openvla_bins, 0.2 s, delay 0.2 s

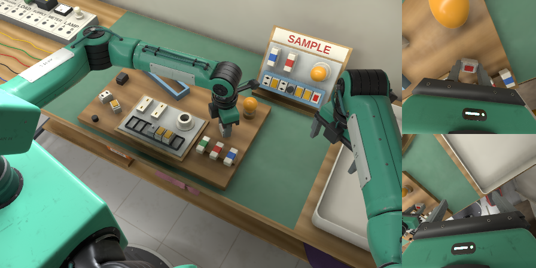R 307 37 850, 4 58 81, 56 66 -50, 110. L 72 -20 1111, 4 58 82, 29 77 -56, 39. Camera 942, -4 -58 -81

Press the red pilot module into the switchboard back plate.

128 128 128 128 128 128 255 124 118 113 128 135 138 68
